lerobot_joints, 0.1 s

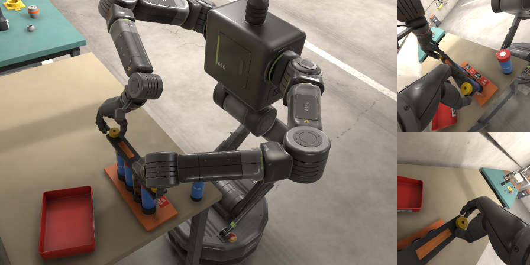R joints 113 9 -113 94 84 -98 140, 487 -61 177, 0 0 -100, 51 -86 0, 37, tips 15 21 125, 23 73 125, 6 73 125, -10 40 66, -21 39 59. L joints 101 42 -102 77 134 -77 -81, 494 184 177, 0 0 -100, 33 95 0, 37, tips 15 -21 125, 23 -72 125, 7 -73 126, -10 -40 66, -22 -40 60. Torso joints 272. Base. Camera 805 651 925, -49 -52 -69, -78 62 9
{"right_j1.pos": 112.9, "right_j2.pos": 8.9, "right_j3.pos": -113.3, "right_j4.pos": 93.7, "right_j5.pos": 84.5, "right_j6.pos": -97.5, "right_j7.pos": 139.5, "right_grip.pos": 39, "right_thumb_x.pos": 15.1, "right_thumb_y.pos": 20.6, "right_thumb_z.pos": 124.6, "right_index_x.pos": 23.5, "right_index_y.pos": 72.9, "right_index_z.pos": 125.5, "right_middle_x.pos": 6.1, "right_middle_y.pos": 72.8, "right_middle_z.pos": 125.2, "right_ring_x.pos": -10.0, "right_ring_y.pos": 40.4, "right_ring_z.pos": 65.7, "right_little_x.pos": -21.3, "right_little_y.pos": 39.3, "right_little_z.pos": 59.2, "left_j1.pos": 100.7, "left_j2.pos": 42.4, "left_j3.pos": -101.7, "left_j4.pos": 77.5, "left_j5.pos": 133.5, "left_j6.pos": -76.6, "left_j7.pos": -81.1, "left_grip.pos": 38, "left_thumb_x.pos": 14.6, "left_thumb_y.pos": -21.0, "left_thumb_z.pos": 124.6, "left_index_x.pos": 23.4, "left_index_y.pos": -72.5, "left_index_z.pos": 125.4, "left_middle_x.pos": 6.6, "left_middle_y.pos": -72.8, "left_middle_z.pos": 125.6, "left_ring_x.pos": -10.1, "left_ring_y.pos": -40.3, "left_ring_z.pos": 66.1, "left_little_x.pos": -21.7, "left_little_y.pos": -39.5, "left_little_z.pos": 59.5, "t1.pos": 271.8, "forward.pos": 0.0, "left.pos": 0.0, "turn_left.pos": 0.0}

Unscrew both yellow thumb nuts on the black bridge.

{"right_j1.pos": 110.3, "right_j2.pos": 3.3, "right_j3.pos": -113.3, "right_j4.pos": 79.0, "right_j5.pos": 97.4, "right_j6.pos": -106.6, "right_j7.pos": 156.7, "right_grip.pos": 39, "right_thumb_x.pos": 15.2, "right_thumb_y.pos": 20.7, "right_thumb_z.pos": 124.7, "right_index_x.pos": 23.5, "right_index_y.pos": 73.6, "right_index_z.pos": 125.9, "right_middle_x.pos": 6.1, "right_middle_y.pos": 72.9, "right_middle_z.pos": 125.7, "right_ring_x.pos": -10.0, "right_ring_y.pos": 40.6, "right_ring_z.pos": 65.7, "right_little_x.pos": -21.0, "right_little_y.pos": 39.4, "right_little_z.pos": 58.6, "left_j1.pos": 99.2, "left_j2.pos": 32.5, "left_j3.pos": -100.5, "left_j4.pos": 65.2, "left_j5.pos": 132.8, "left_j6.pos": -95.7, "left_j7.pos": -105.8, "left_grip.pos": 38, "left_thumb_x.pos": 14.5, "left_thumb_y.pos": -21.2, "left_thumb_z.pos": 124.6, "left_index_x.pos": 23.3, "left_index_y.pos": -72.4, "left_index_z.pos": 125.5, "left_middle_x.pos": 6.6, "left_middle_y.pos": -72.8, "left_middle_z.pos": 125.7, "left_ring_x.pos": -10.1, "left_ring_y.pos": -40.0, "left_ring_z.pos": 65.4, "left_little_x.pos": -20.7, "left_little_y.pos": -39.5, "left_little_z.pos": 59.0, "t1.pos": 271.5, "forward.pos": 0.1, "left.pos": 0.0, "turn_left.pos": 0.0}
